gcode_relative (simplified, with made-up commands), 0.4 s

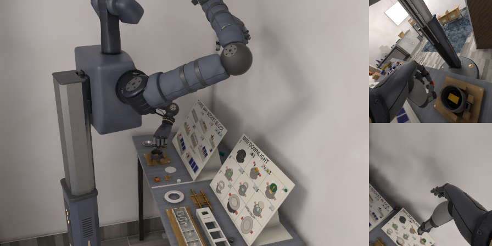R 475 -145 695, 15 1 -99, 99 6 15, 96, tips 15 -12 123, 21 106 124, 4 106 125, -13 107 122, -28 104 102. L 346 204 87, -13 -9 -99, 79 60 -16, 3, tips 18 -33 107, 18 -57 109, 7 -45 63, -10 -43 56, -22 -42 51. Base. Camera -387 -1243 1006, 47 77 -43, 86 -51 4

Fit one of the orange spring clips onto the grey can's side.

T2 G91 G1 X5.9 Y35.1 Z-1.7 A-0.5 B0.9 C-28.3 S0.0
